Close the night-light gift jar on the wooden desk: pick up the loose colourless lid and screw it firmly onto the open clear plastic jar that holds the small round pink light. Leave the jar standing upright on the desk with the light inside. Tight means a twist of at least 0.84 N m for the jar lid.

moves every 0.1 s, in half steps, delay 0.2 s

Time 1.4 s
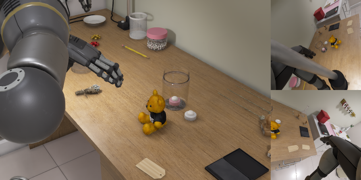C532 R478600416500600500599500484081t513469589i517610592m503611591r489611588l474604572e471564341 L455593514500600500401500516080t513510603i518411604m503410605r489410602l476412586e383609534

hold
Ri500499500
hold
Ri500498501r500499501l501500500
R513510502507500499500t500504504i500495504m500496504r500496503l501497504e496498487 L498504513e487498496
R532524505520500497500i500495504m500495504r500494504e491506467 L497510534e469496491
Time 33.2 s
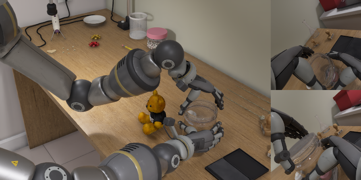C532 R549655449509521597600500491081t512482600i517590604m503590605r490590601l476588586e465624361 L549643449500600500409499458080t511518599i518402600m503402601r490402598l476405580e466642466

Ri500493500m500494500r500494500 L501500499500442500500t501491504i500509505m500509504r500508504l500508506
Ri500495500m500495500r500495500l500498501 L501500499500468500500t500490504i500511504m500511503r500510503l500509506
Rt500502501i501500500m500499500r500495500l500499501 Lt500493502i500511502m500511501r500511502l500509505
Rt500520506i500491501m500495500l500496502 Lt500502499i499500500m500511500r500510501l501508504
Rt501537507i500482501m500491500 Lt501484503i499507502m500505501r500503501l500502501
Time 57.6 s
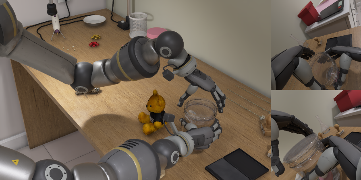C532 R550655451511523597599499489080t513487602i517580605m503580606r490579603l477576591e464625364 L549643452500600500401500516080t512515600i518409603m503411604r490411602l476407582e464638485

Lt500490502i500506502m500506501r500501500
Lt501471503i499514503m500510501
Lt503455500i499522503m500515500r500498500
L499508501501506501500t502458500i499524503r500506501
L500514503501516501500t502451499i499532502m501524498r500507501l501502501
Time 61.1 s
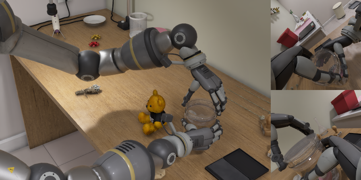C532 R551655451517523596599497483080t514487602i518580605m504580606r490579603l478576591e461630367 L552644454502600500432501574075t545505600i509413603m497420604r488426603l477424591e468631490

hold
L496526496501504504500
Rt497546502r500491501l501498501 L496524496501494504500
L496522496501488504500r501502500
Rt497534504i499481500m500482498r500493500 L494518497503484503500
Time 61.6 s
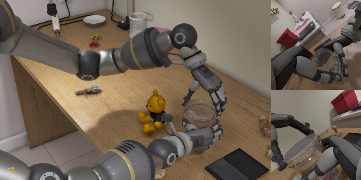C532 R551655451517523596599497483080t514487602i518580605m504580606r490579603l478576591e461630367 L551644454502600499431502572075t545505600i509413603m497420604r488426603l477424591e467632490

Rt499511503i500493501m500494500r500498500l500499500 L496516499503482503500t479454501r501504500
Rt501500500i500501500m500501500r500501500l500501500 L496512499501482501500
Rt500500499 L497510500501486501500t486453500r501505500
R496500501t500500499l500501500 L499508501501490501500t490453499i503529503
R496500501i500499500m500499500r500500501l500501500 Lt493452499
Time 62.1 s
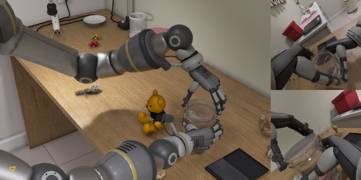C532 R551656451515523596599497485081t515485601i519583605m504582606r490581603l478576591e462628366 L551643454501600500418501558080t535508602i513413604m499418605r489424603l477424591e466634490

Rt499498499i500501500m500501500r500502500l500503499 L499510501500500500500t494452499i501529503m503518499
Rt499494497i499503500m500508499r500509499l499507497 Lt496452499
Rt498491494i499514495m499516495r500514495l499511494
Rt497491493i499520490m499517492r499516493l499513492 Lt496452499m502517499
Rt499494495i500514492r499511494l499514491 Lt496452498i501528502r500502500
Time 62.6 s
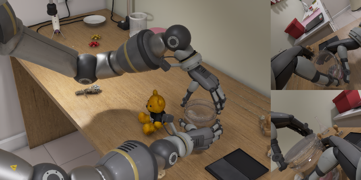C532 R550655451513523596599498487081t514480598i518587604m504588606r490588603l478582589e462628365 L550643454501600500417500555080t538509601i513413604m500419605r489426603l477424591e466634490

R500506500t500498498i500505496m500504496r499506496
R500508500i500499500m500501499 Lr500500499
Rt501501501r500501499 L500508500
Rl499503497 Lr500498500
Rt500501501
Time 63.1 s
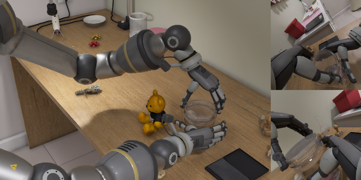C532 R550656451513523596599498487081t512472593i518601596m503602598r489602595l477595580e462627365 L551643454501600500417501555076t544506600i511414604m499420605r489426602l477424591e465634490

hold
R500502494 Lt495477504i502514503m501508500r500501500
R497502483 L500506500500498503500t499500500i500500501m500501500
R495498469 L499504499501496501500t500501500m500499500r500500499l500499500
R491496459501498501500t500501500 L499502499501496501500i500501500r500499500
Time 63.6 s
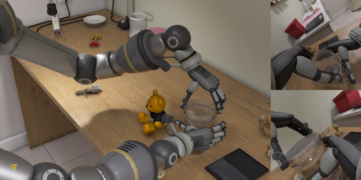C532 R550656450513523596599498487081t513474594i518601597m503602598r489602595l477596580e462628363 L551643454501600500417501555077t545506600i511413604m498420605r488425602l477424591e465634490

R491490448501494501500t500502501 L497502497500492500500t500500501m500499500r500498500l500498500
R490486438501494501500t500503502 L497502497499486501500t499499501i501500500m500498500r500497500
R491482436500494503500 L496504496499478501500t492502502i502496499m501494500r500494500l500496498
R492482440500494503500t500502501 L494504494501468501500t483505501i504491496m501489498r501491500l500493497
R495480449501494501500 L494502494501454501500t476509499i505489494m503488497r501482497l499488493
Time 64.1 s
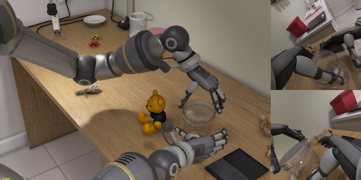C532 R547653437510522597599499490081t513476595i518601597m503602598r489602595l477596579e463624347 L550643454501600500412501548080t545511599i511412604m498417605r488423602l477422591e465635489

R495484457501494501500 L496502493500442500500t475511495i506488492m503488495r501482494l499485490
R498486466 L499502496500440500500t487506497i504492495m503493496l500489493
R499488473501496501500 L499502499500444500500t493501499i502500499r500494497
R499494482 L500500500500458500500m501499499
L500500500500480500500l499497498
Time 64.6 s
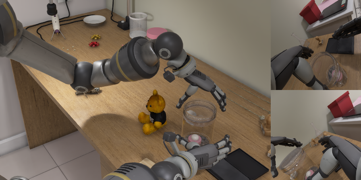C532 R546648425506522597600500494081t513478596i518601597m503602598r489602595l477597579e464615336 L549643452500600500400500503080t515522597i518399597m502402600r489402597l477407582e464639483

Lt499500500
Lt499500500
Ll500499499
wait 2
R500500503
hold
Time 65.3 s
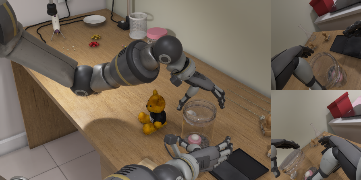C532 R546647424504521598600501495081t513478596i518601597m503602598r489602595l476597579e464614335 L549643452500600500401500490080t513520598i518401599m503401600r489400597l477405580e465639481

hold
R500500500
hold
Lt500498501i500503502m500501501r500502501l500502501
L499504496t500497502i500501501m501500500r500504502
L497504491t500494502i500504501m500501500r500506504l500504503
L496504493t500499500i500503502m500501501r500501501l499505503
Lt500498501i500506503m500505503r500502501l499506504
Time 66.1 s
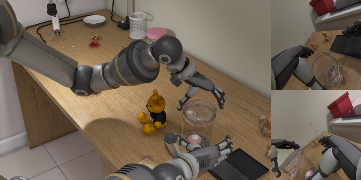C532 R546647424504521598600501495081t513478596i518601597m503602598r489602595l476597578e464614335 L549644452500600500401500490080t513518599i518403600m503401600r489403598l477409583e464639481

Lt500496503i500508504m500508505r500505502l500507504
Lt500492504i500510504m500510504r500509503
Lt500490503i500510502m500511502r500511502l500504502
Lt500499500i500498499m500511501r500510501l500504502
Lm500506501r500510500l500504502
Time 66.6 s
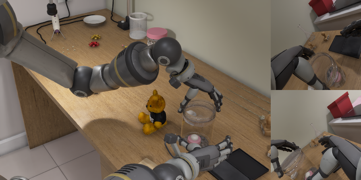C532 R546647424504521598600501495081t513478596i518601597m503602598r489602595l476598578e464614335 L548644451500600500401500490080t512514602i518411604m503411605r489411602l477418589e464639481

Lt500489504i500501501m500502501r500499500l500497498
Lt500478505i500508503m500503501
Lt500470505i499512503m500506500
Lt500473504i499513503m500509500r500502500
Lt500476503m501511500r500504501
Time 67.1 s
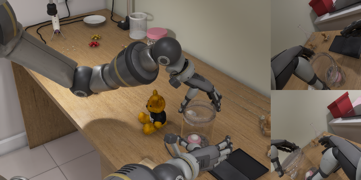C532 R546647424504521598600501495081t513478596i518601597m503602598r489602595l476598578e464614335 L548644451500600500401500490080t513511603i518409603m503412605r489416602l477420590e464639481

Li500514503m501512501
Lm501511501r500502500
L503500500
L507492504
L514482512
L528480529500498500500
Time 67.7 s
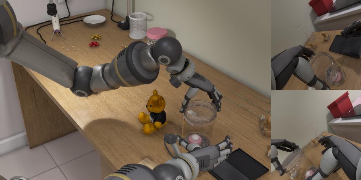C532 R546647424504521598600501495081t513478596i518601597m503602598r489602595l476598578e464614335 L549643452500600500401500490080t513510603i518411603m503412605r489417602l477419589e465639481

L545488546500496500500i499512503r501500500
L557496559500494500500
L561500566500490500500
L557500573501488499500r500502501
L550500580501488499500
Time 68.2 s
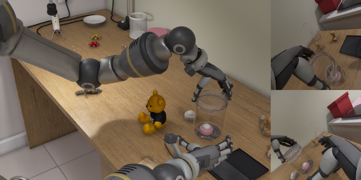C532 R546647424505521598600501495081t513478596i518601597m503602598r489602595l476598578e464614335 L561640464499600500401499485080t513510603i518410603m503412605r490416602l477419589e471632483

L537500584500490500500t500477503r500503501
L523500587500490500500
L500500589501488499500
L477500586501488499500
L455500577500490500500
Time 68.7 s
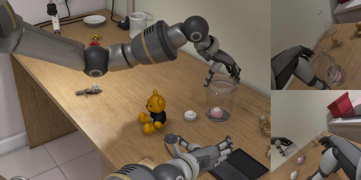C532 R546647424504521598600501495081t513478596i518601597m503602598r489602595l476598578e464614335 L568640487500600501403500475080t513510603i518410603m503412605r489417603l477418589e473625489

L438498566500490500500
L424500545500488500500
L418500527500490500500
L422500512500492500500
L431502500500494500500
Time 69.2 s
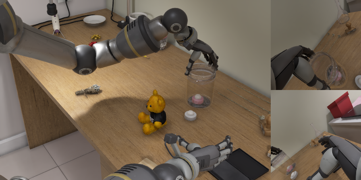C532 R546647424504521598600501495081t513478596i518601597m503602598r489602595l476598578e464614335 L552640501500600501406500465080t513510603i518410603m503412605r489417603l477418589e459632501

L445506495
L458512494
L475516497
L487516498t499478503i499514503
L496510499
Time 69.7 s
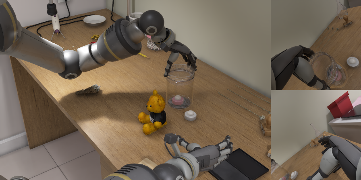C532 R546647424504521598600501495081t513478596i518601597m503602598r489602595l476598578e464614335 L538643501501600501407501463080t513510603i518410603m503412605r489417603l477418589e449639505

hold
L500504500
hold
Lt499484503i500510503m500509501r500502500
Lt500495501i500503501m500503500r500501500l500499500
Lt500501500i499500500m500499500r500499500
L500502500i500500499
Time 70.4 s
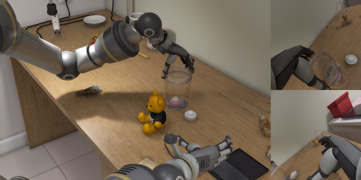C532 R546647424504521598600501495081t513478596i518601597m503602598r489602595l476598578e464614335 L538643501500600501407501463080t513511603i518410603m503412605r489417602l477417589e448639505

L500500500i500500499m500499500r500499500
L500496500t500499500i500499499m500499500r500499500l500499499
L500492500500498500500t500501499i500497498m500497499r500497500l500497499
L500474500t500505497i500492495m500494497r500491498l500493496
L501452496500500500500t500509495i500489493m500492495r500487495l500489493
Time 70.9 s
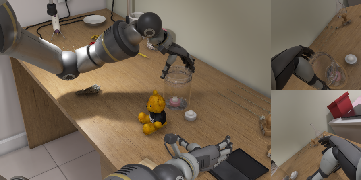C532 R546647424504521598600501495081t513478596i518601597m503602598r489602595l476598578e464614335 L537643501500600501407500462080t513513602i518408601m503409605r489414602l477416588e448639505

L512432478t500508495i500489493m500492495
L520428458i500494497r500492495l500494496
L526438444t500501499i500498499l500496496
L526456441i500501501
L523470447i500502502
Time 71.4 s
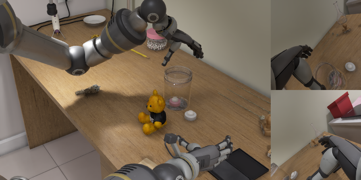C532 R546647424504521598600501495081t513478596i518601597m503602598r489602595l476598578e464614335 L541627493500600501407500462080t513522597i518395594m503400599r489400596l477405581e459632502

L519480459i500503502
L509490478i500503502
Li500503502
L500502500
hold
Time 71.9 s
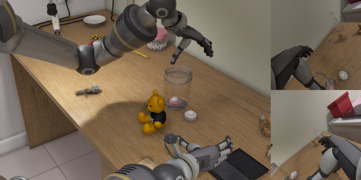C532 R546647424504521598600501495081t513478596i518601597m503602598r489602595l476598578e464614335 L545623484500600501407500462080t513522597i518399597m503399599r489399595l477405580e466629496

hold
L500500500
hold
hold
hold
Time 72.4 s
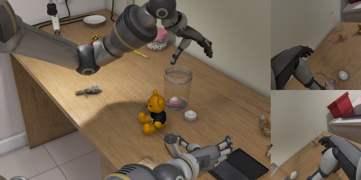C532 R546647424504521598600501495081t513478596i518601597m503602598r489602595l476598578e464614335 L545623484500600501407500462080t513522597i518400598m503399599r489399595l477405580e466629496

hold
hold
hold
hold
hold
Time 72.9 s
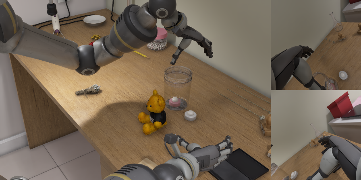C532 R546647424504521598600501495081t513478596i518601597m503602598r489602595l476598578e464614335 L545623484500600501407500462080t513522597i518400598m503399599r489399595l477405580e466629496

done
